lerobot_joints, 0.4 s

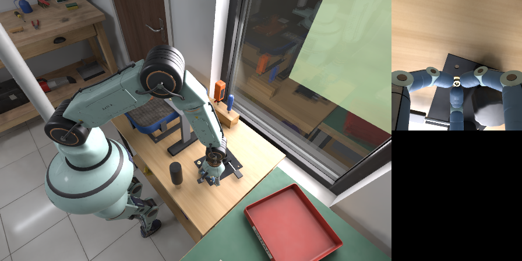R joints 43 49 107 9 21 -121, 337 -328 40, 0 0 -100, 35 94 0, 11, tips 0 -13 132, 12 7 132, -12 7 132. Torso joints 316. Base. Camera 12 -586 916, 40 46 -79, 75 -66 0
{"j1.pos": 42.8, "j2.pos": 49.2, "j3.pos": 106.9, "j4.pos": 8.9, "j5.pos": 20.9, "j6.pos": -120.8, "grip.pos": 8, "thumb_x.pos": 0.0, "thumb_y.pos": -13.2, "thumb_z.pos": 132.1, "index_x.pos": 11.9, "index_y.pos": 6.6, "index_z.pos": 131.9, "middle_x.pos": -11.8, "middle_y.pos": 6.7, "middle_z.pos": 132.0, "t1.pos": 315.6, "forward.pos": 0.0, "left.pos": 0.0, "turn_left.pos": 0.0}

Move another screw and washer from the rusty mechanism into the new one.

{"j1.pos": 42.7, "j2.pos": 52.4, "j3.pos": 105.8, "j4.pos": 9.8, "j5.pos": 18.8, "j6.pos": -121.7, "grip.pos": 0, "thumb_x.pos": 0.0, "thumb_y.pos": -10.3, "thumb_z.pos": 130.3, "index_x.pos": 7.4, "index_y.pos": 4.1, "index_z.pos": 129.0, "middle_x.pos": -6.9, "middle_y.pos": 3.8, "middle_z.pos": 129.0, "t1.pos": 315.6, "forward.pos": 0.0, "left.pos": -0.1, "turn_left.pos": 0.0}
